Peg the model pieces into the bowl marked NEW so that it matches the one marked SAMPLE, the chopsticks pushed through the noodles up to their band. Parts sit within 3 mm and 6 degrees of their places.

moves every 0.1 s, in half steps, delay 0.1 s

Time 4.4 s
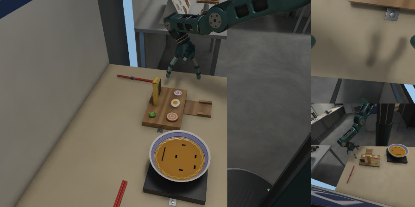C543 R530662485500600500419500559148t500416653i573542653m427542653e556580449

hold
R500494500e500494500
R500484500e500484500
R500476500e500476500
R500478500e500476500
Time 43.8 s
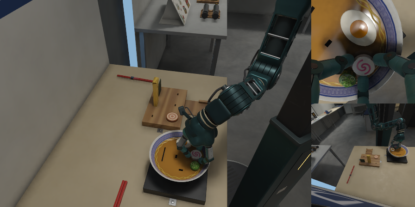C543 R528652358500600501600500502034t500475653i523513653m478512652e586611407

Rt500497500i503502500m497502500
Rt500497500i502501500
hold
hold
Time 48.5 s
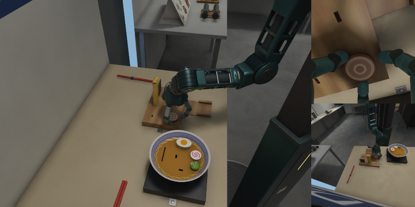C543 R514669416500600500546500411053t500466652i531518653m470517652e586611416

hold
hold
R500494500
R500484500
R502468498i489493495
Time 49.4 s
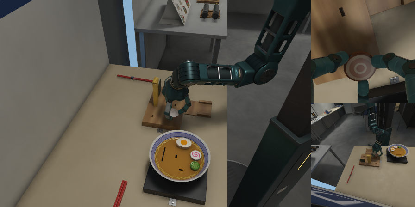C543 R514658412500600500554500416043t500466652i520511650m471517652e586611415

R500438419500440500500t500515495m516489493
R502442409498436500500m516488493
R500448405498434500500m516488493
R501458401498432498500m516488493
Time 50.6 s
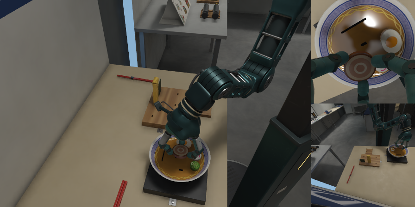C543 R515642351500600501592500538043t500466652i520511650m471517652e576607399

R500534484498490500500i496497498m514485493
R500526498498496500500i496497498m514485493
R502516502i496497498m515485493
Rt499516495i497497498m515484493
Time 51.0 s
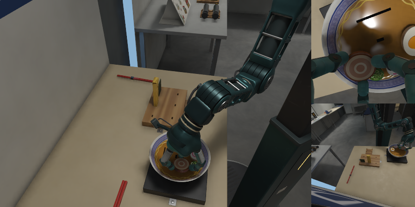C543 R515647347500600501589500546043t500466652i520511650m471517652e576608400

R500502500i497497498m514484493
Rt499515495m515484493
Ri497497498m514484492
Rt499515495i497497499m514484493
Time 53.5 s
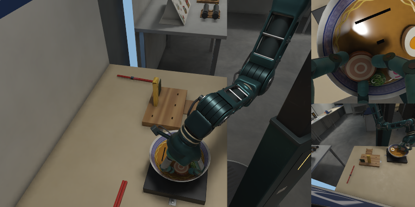C543 R515650347501599513589493545043t500467652i520512650m471517652e574606395

Rt500508498i500499500m507492497
Rt500501500m501500500
Rt500499500i501501500m499500500
Rt500499500i502501500m499501500
Rt500498499i503502500
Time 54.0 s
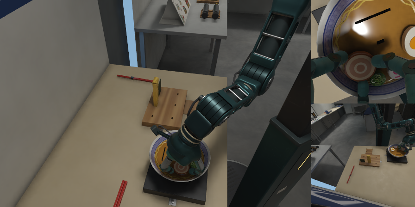C543 R515650347501599513589493545046t500465653i520512650m469518652e574606395

Rt500498499i503502500m498501499
Rt500496500i510506501m496502500
Ri510506502m497502501
Ri508505502
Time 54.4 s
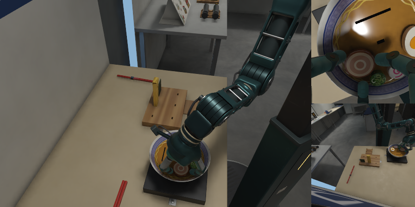C543 R515650347501599513589493545058t500461652i529517651m466519652e574606395

Ri505503501
hold
hold
R500486500t500505500i495497500m505497500
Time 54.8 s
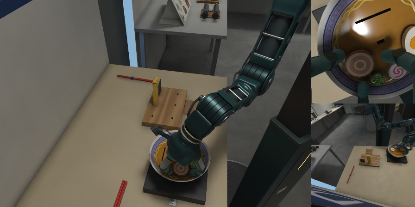C543 R515650347501599513589493545062t500461652i534520652m466520653e574606395

R500470502t500511500i490494500m510494500
R500462516498506500500t500512500i490494500m511494500
R499462532494512499500t500501500i498499500m503498499
R498470554492520499500t500506498i492496498m509495497
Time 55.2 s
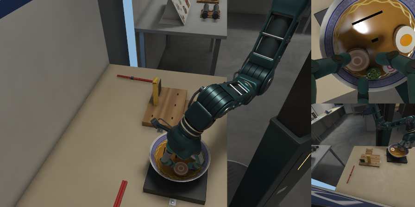C543 R515643350501599511591494541041t500471652i525514652m475514653e574606396

R497482574490528500500t500503500i497498500m503498500
R497490585486534500500t500505499i494497498m506497498
R499494587486536498500t500499501i501500501m499501501
R499498589488536498500t500501500i498499500m502499500
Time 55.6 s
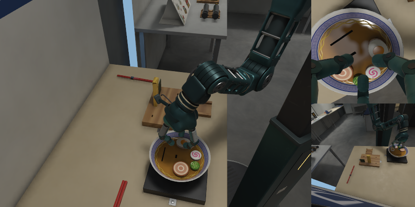C543 R515640367503600500598497518031t500475652i520512651m480511651e578609406

R497500589488536498500t500506498i493496497m507496497
R497498589488534498500t500501500i499500500m501500500
R499498589488534498500t500498501i503502502m496502502
R499500589486536498500
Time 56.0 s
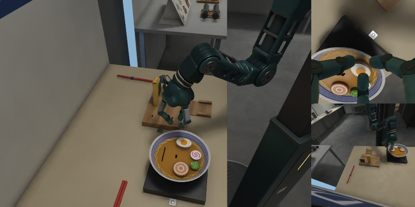C543 R514640386503599489600496492029t500476652i519511651m481511651e585611414

R497500589486536496500
R497500589488534496500
R497500589488534496500
R499500589486534496500
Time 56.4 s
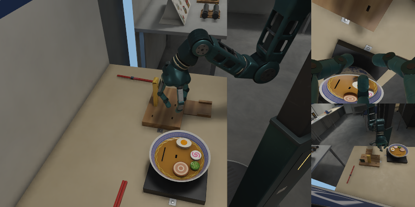C543 R514639406501597478594491466034t500475652i522512653m478513653e588612418

R497500589487534494500
R497502589487536494500
R495502588487536494500
R495502588487534494500
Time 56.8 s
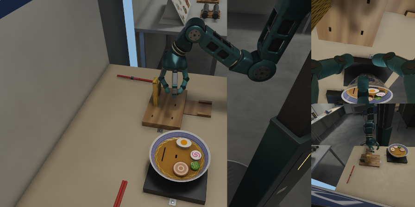C543 R513640425498594466581482444034t500475652i522512653m478513653e586611421

R493504588487534492500
R487506585487534492500
R483510582487534492500
R478516578487532490500
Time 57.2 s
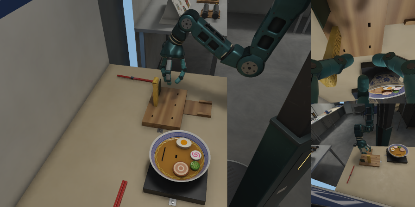C543 R511641444493590457563470428034t500475652i522512653m478513653e579610427

R471522568490532488500
R461534557490534486500
R455548542492534487500
R462562527496526489500
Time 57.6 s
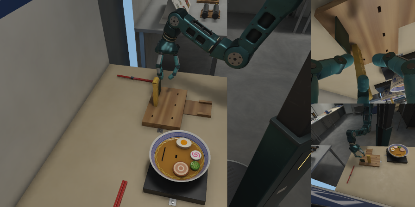C543 R504647455491587451543459419034t500475652i522512653m478513653e572607434

R476568513499516494500
R489562504500508498500
R498550500
R502534498
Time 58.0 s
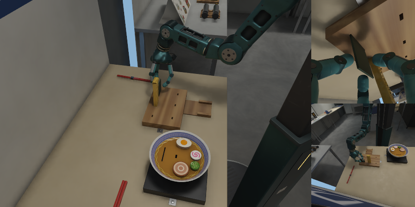C543 R499662458489586450532456416034t500475652i522512653m478513653e567605437

R502522498
R500510500
hold
hold
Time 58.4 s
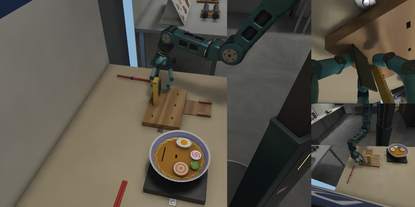C543 R499665458489586451532456416034t500475652i522512653m478513653e567605436

hold
R500496498t500504500i495497500m505497500
R500494498502500500500
Rt500504501i495497500m505497500
Rt500504500i495497499m505497499
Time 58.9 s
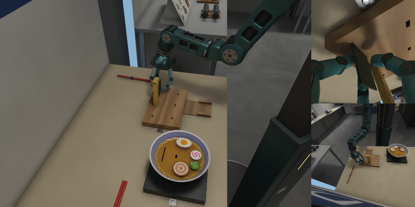C543 R499664458489587452532457416026t500478652i518510653m482510653e568605436

Rt500505500i495497500m505497500
Rt500506500i495497500m505497500
Rt500505500i496497500m504498500
Rt500505500i495497500m505497500
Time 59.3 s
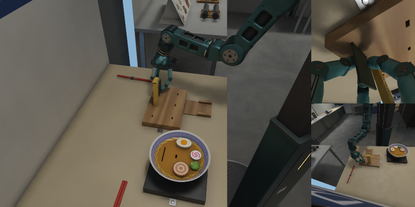C543 R499664458489587452532457416013t500484653i512507653m488507653e568605436

Rt500505500i495497500m505497500
Rt500505500i499500500m505497500
Rt500506500m500500499
Rt500506500
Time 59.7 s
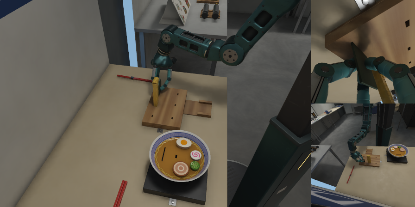C543 R499664458489587452532457416005t500489653i511506654m491505654e568605436

Rt500504498i493496497m506496497
Rt500509494i485491491m515492492
Rt500514490i478487485m521488486
Rt500516489i476486483m522487484
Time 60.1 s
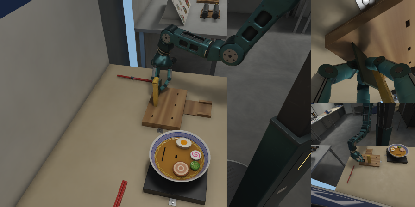C543 R499664458489587452532457416001t500492652i510506653m494504652e568605436

R500498500m521488485
R500490500t500515491
R500480500
R500466500i477487484
